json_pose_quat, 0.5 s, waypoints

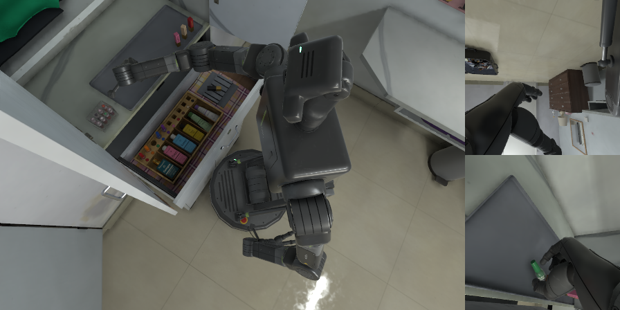R 524 -496 784, -39 -23 -89, 58 -81 -4, 17, tips 15 25 124, 15 70 125, 6 43 74, -10 40 66, -21 39 60. L -105 310 617, -92 -21 34, 40 -45 80, 96, tips 15 12 123, 21 -106 124, 4 -106 125, -13 -107 122, -28 -104 102. Base. Camera 267 235 1815, -11 -28 -95, -99 14 7
{"right": {"position": [0.524, -0.496, 0.784], "rotation": [0.052, 0.924, 0.302, -0.227], "gripper": 0.017, "thumb": [0.015, 0.025, 0.124], "index": [0.015, 0.070, 0.125], "middle": [0.006, 0.043, 0.074], "ring": [-0.010, 0.040, 0.066], "little": [-0.021, 0.039, 0.060]}, "left": {"position": [-0.105, 0.310, 0.617], "rotation": [0.474, 0.533, -0.219, -0.666], "gripper": 0.096, "thumb": [0.015, 0.012, 0.123], "index": [0.021, -0.106, 0.124], "middle": [0.004, -0.106, 0.125], "ring": [-0.013, -0.107, 0.122], "little": [-0.028, -0.104, 0.102]}, "base": [0.000, 0.000, 0.000]}

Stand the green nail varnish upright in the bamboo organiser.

{"right": {"position": [0.522, -0.539, 0.775], "rotation": [0.063, 0.936, 0.233, -0.254], "index": [0.015, 0.069, 0.125], "middle": [0.006, 0.043, 0.073]}, "left": {"position": [-0.105, 0.310, 0.616], "rotation": [0.473, 0.533, -0.219, -0.666]}}
